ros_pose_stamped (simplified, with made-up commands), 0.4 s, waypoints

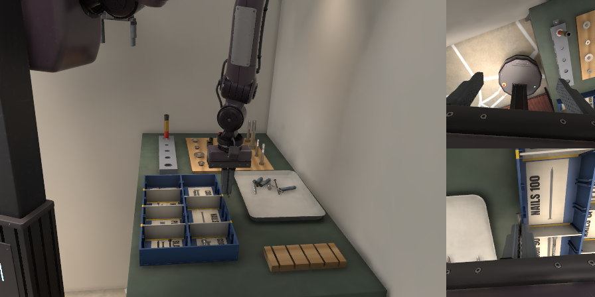R 129 -482 85, 0 0 -100, -41 91 0, 3. L 510 35 396, 0 0 -100, 0 -100 0, 110. Base. Camera -765 -666 571, 90 20 -37, 24 -97 6
right_pose: {position: {x: 0.1289, y: -0.4821, z: 0.0849}, orientation: {x: 0.208, y: -0.978, z: -0.001, w: 0.000}}
right_gripper: {position: 0.0029}
left_pose: {position: {x: 0.5104, y: 0.0352, z: 0.3963}, orientation: {x: -1.000, y: 0.000, z: 0.001, w: 0.001}}
left_gripper: {position: 0.1100}
base: {forward: 0.0000, left: 0.0000, turn_left: 0.000}

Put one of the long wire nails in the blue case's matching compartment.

right_pose: {position: {x: 0.0531, y: -0.4389, z: 0.0663}, orientation: {x: 0.203, y: -0.979, z: -0.002, w: 0.000}}
right_gripper: {position: 0.0000}
left_pose: {position: {x: 0.5102, y: 0.0352, z: 0.3965}, orientation: {x: -1.000, y: 0.000, z: 0.001, w: 0.001}}
base: {forward: 0.0000, left: 0.0001, turn_left: 0.000}
